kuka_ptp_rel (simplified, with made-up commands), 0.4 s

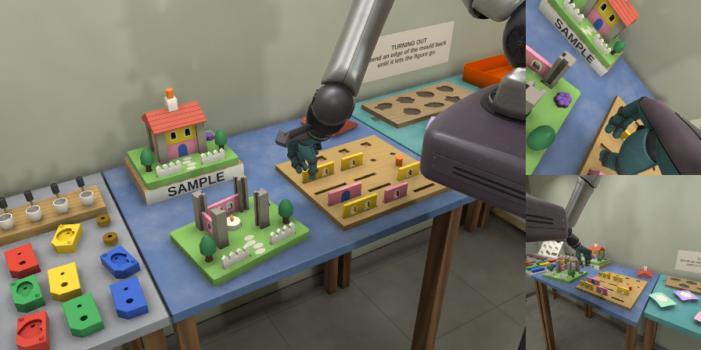R joints 17 67 37 120 48 -60 -51, 469 56 98, -3 -18 -98, 98 -20 0, 24, tips 15 27 125, 23 66 126, 7 66 126, -10 40 66, -21 39 60. Torso joints 861. Base. Camera -181 748 671, 64 -56 -52, -67 -74 -4

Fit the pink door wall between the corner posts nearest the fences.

PTP_REL {A1 5.90, A2 5.02, A3 -5.96, A4 2.47, A5 -11.90, A6 -1.74, A7 5.92}
GRIP(24.5)
